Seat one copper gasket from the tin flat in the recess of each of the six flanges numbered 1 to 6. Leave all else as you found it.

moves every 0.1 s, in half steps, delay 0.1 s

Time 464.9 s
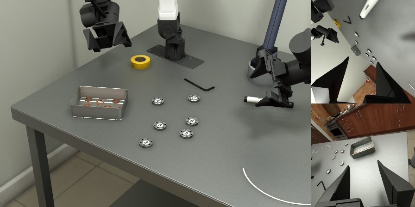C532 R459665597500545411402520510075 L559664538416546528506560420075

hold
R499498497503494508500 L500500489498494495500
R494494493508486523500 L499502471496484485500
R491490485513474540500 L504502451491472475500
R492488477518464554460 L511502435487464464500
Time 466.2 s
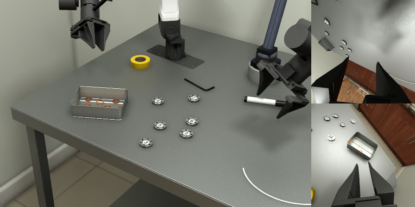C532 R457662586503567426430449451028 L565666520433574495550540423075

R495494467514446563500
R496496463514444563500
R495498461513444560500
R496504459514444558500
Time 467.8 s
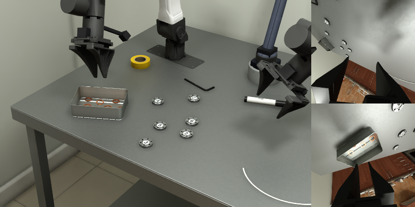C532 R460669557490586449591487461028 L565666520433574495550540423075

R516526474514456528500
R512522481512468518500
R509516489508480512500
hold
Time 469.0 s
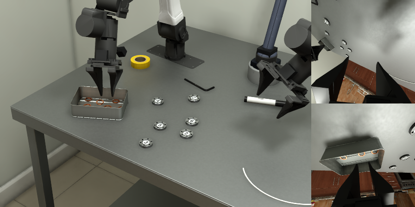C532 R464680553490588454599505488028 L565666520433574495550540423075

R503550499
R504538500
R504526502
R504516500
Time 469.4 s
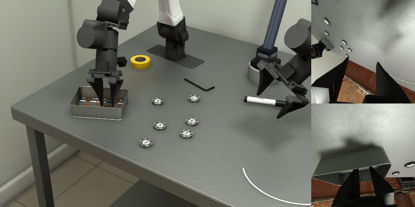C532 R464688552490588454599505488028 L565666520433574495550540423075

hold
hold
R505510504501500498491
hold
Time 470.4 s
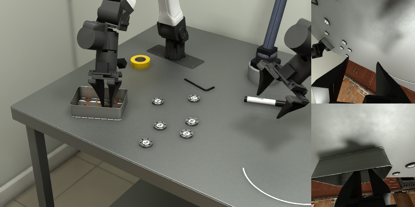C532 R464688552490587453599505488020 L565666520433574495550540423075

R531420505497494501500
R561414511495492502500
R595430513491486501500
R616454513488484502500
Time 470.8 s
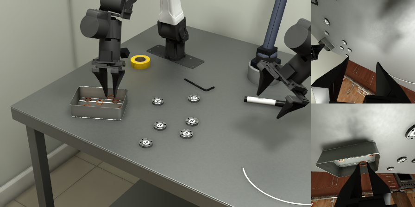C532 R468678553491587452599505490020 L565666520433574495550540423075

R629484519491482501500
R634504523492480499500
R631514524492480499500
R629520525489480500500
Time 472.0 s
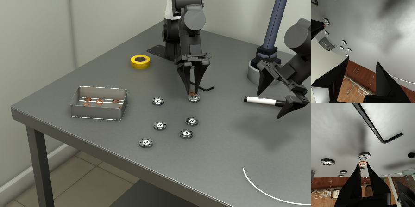C532 R525683562508579440598504518020 L565666520433574495550540423075

hold
hold
R501498503482500497500
R503492503464500493500
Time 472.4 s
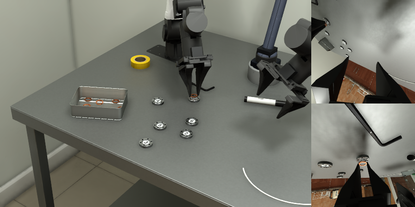C532 R525684562508579439598504519020 L565666520433574495550540423075

R502494505467500495500
R502500501
R503504499
hold
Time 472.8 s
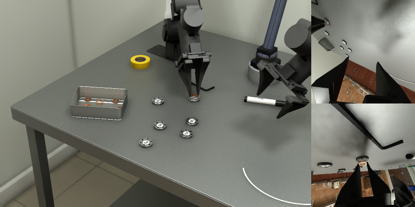C532 R525684562510569428598504518020 L565666520433574495550540423075

R501506503
R502508501
R502508501
R500510500
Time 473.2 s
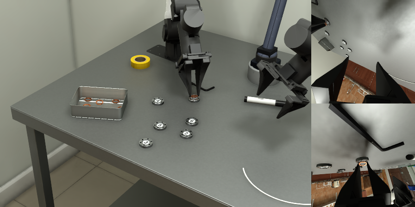C532 R526685562510568427598504518020 L565666520433574495550540423075

R500508500
hold
hold
hold
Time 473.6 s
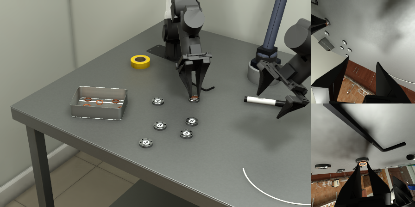C532 R526685562511567427598504518020 L565666520433574495550540423075

R498506510
R496504515502500501500
R496504520
R497504518
hold
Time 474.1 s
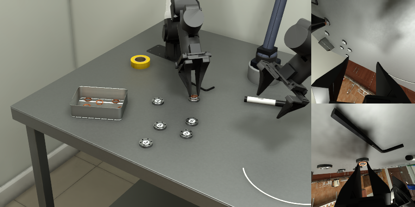C532 R525685563511567426598504518020 L565666520433574495550540423075

hold
hold
R499504506500500500500
hold
R497504507
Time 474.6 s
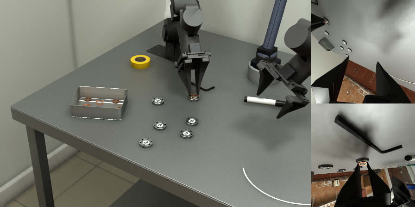C532 R525685564511567426598504518020 L565666520433574495550540423075

R496506509
R498506510
R499506508503500499500
hold
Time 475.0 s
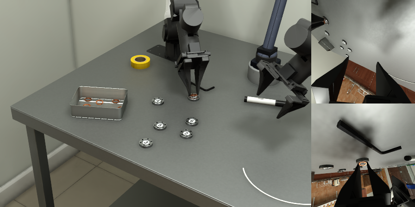C532 R525685565511566426598504518020 L565666520433574495550540423075

hold
R501496503500500500500
R500488500498500499500
R499490497496500498500
R502496494
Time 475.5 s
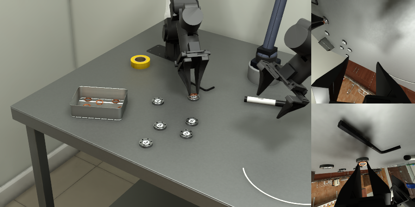C532 R525684565511566425598504518020 L565666520433574495550540423075

R502506496
R500514500
R499516502502500501500
hold
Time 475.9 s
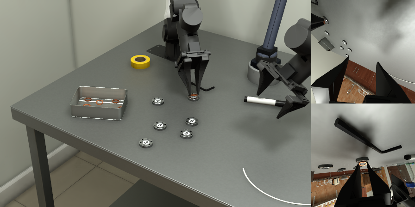C532 R525685564511565424598504518020 L565666520433574495550540423075

R498510504
hold
R498510506
R498508510502500501500
R497508516
R497506518
R497506518
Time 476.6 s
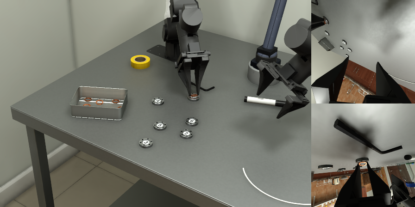C532 R526685564512564424598504518020 L565666520433574495550540423075

R496506514
hold
R499506508502500501500
hold
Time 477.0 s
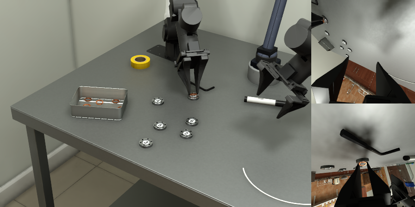C532 R525685566511564424598504518020 L565666520433574495550540423075

R498504506
R501496503500500500500
R502488501
R502490496
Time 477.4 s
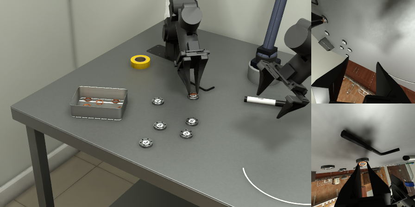C532 R525684566511564424598504518020 L565666520433574495550540423075

R502496494
R502508496
R501514498
hold
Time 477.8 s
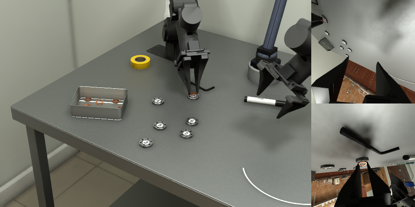C532 R525684566511564424598504518020 L565666520433574495550540423075

hold
hold
R500510511
R497510516501500503500
R496508520
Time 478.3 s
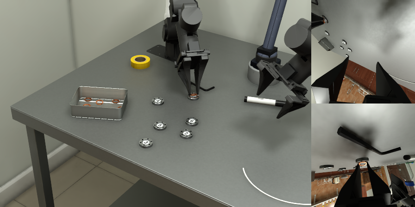C532 R525685565511563423598504518020 L565666520433574495550540423075

R496508520
hold
hold
hold
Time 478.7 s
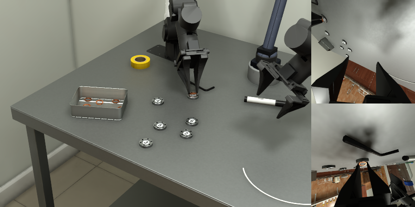C532 R525685567511562423598504518020 L565666520433574495550540423075

R501498503502500501500
R503492499
R502494496523500503500
R501498494543500507500
R501502492559500510500
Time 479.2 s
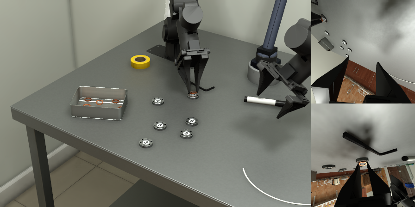C532 R525684567511568427598504518020 L565666520433574495550540423075

R500506496564500512500
R498508499566500513500
R497510501568500514500
R497508501566500513500
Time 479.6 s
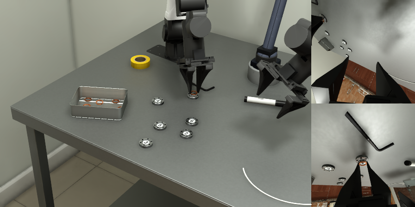C532 R525685566505590457598504520020 L565666520433574495550540423075

R498508499564500512500
R497510501544500508500
R497512501524500506500
R496512505
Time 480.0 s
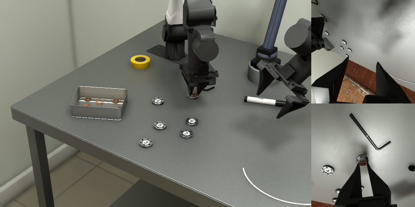C532 R525686566500599488598503522020 L565666520433574495550540423075

R496514505
R498516506
R496518505506500502510
R494518504506500502508
hold
R498512504502500501500
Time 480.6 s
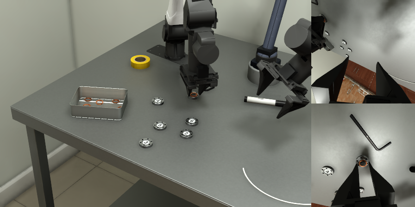C532 R525687566499600490598503522028 L565666520433574495550540423075

hold
R495512502
hold
hold
R497512503502500501491
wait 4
R498512504502500501491
hold
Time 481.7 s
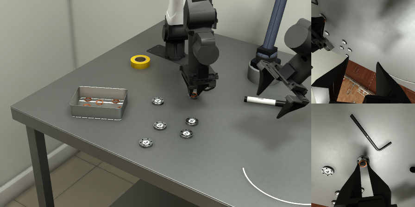C532 R525687566499600490598503522021 L565666520433574495550540423075

R497512503
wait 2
R499496502492500499500
R500482500479500498500
R500478500467500495500
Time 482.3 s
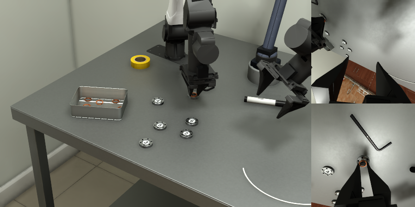C532 R525687566499599488597503522020 L565666520433574495550540423075

R501482498462500492500
R501494498467500495500
R503502499476500496500
R500504500
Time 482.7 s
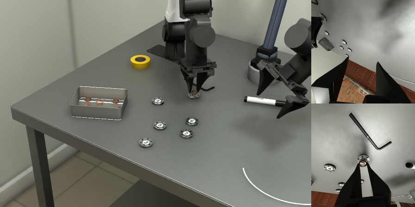C532 R525684566503595469598504521020 L565666520433574495550540423075

hold
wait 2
R502506501501500498500
R501512503502500496500
R501514503
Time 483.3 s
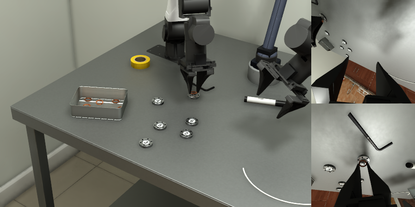C532 R525685566503594466598504521020 L565666520433574494550540423075

R499512502
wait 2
R498506504500502500500
R497504507
R494504513
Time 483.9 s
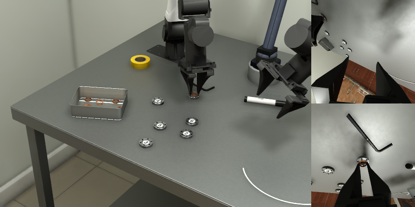C532 R526686566505594466598503521020 L565666520433574495550540423075

R496504515
R496504514
hold
R498504506502500501500
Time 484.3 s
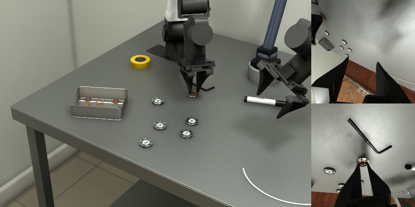C532 R525686568505594466598503520020 L565666520433574495550540423075

hold
R496504505
R497506507
R497506507502500501510
R496506509502500501508
R498504506
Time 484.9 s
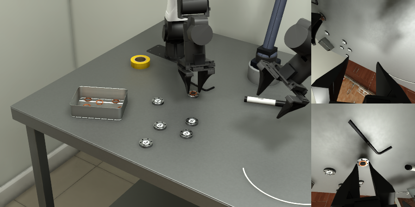C532 R525686568505594466598503521030 L565666520433574494550540423075

R502498496
R507494488503498503491
R506492487
R505496489501500503495
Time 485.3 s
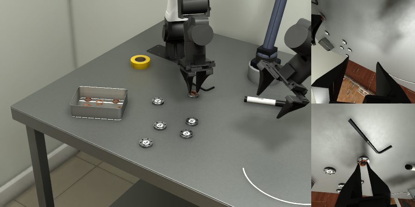C532 R525686567504594466598504521019 L565666520433574495550540423075

R502498496
R501500498500500500500
R501502503
R500506504498500499500
R498510510
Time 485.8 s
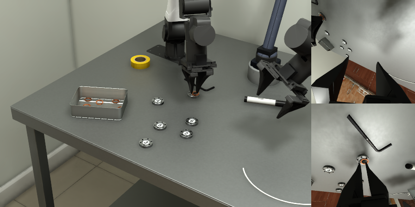C532 R526686567503594466598504521014 L565666520433574495550540423075

R498510514
R498508510
R501506509
hold
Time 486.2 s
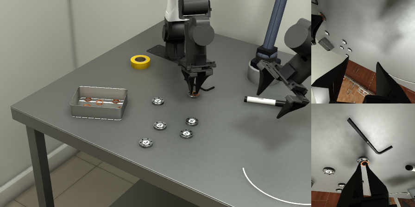C532 R526686568504594465598504521014 L565666520433574494550540423075

hold
R500496504506492501500
R504486502510480502500
R509480499517464505500
R509480495520454509514
R509486495524448510500
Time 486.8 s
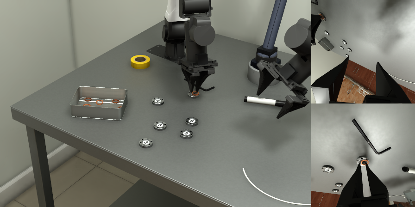C532 R526685568506595470595504531014 L565666520433574495550540423075

R508492497523446512500
R507496499520452513500
R504498500516458513500
R504502500513470510500
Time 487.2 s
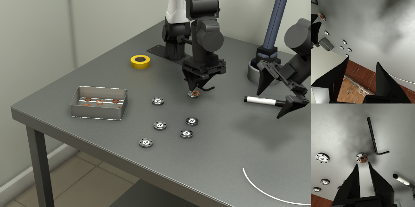C532 R527683568505599485581504558028 L565666520433574494550540423075

R503504499509478508500
hold
hold
hold
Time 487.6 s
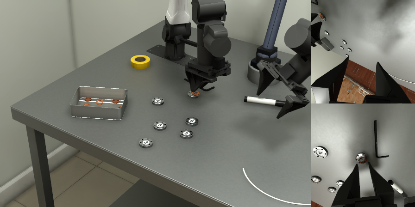C532 R528684568502600492571504570028 L565666520433574494550540423075

R502500501500484500500
R505502504500468500500
R504502506500458500500
R502506505500458500500
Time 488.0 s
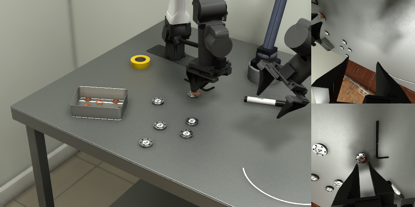C532 R528684568503600492566504575028 L565666520433574494550540423075

R501514503500470500500
R501524503502484501500
R501524503
R501520503
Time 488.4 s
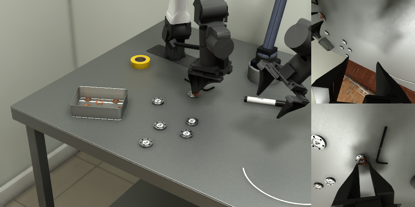C532 R528686568504600493550504586028 L565666520433574494550540423075

hold
R501512503502498501491
hold
hold
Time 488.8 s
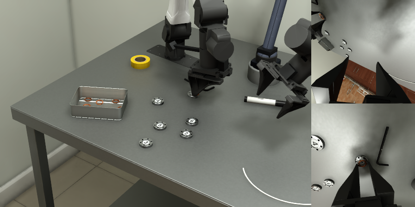C532 R528687568503600493550504586026 L565666520433574494550540423075

R502512505503498499491
hold
hold
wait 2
R499496502498510495500
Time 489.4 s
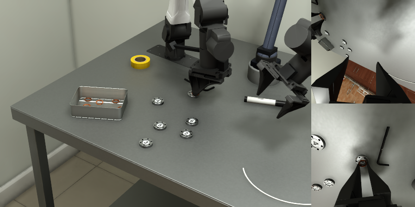C532 R528687568503600493550505586020 L565666520433574494550540423075

R496484498492524488500
R494480498485542480500
R493482497478552475500
R493490495475554476500
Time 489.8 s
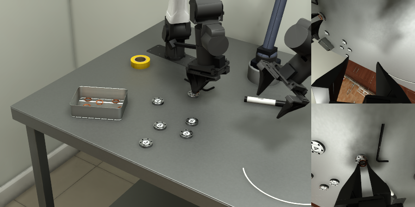C532 R527685568509599487564505577020 L565666520433574494550540423075

R495496496478546480500
R494502498484536487500
R494506499489524491500
R497506501492514494500
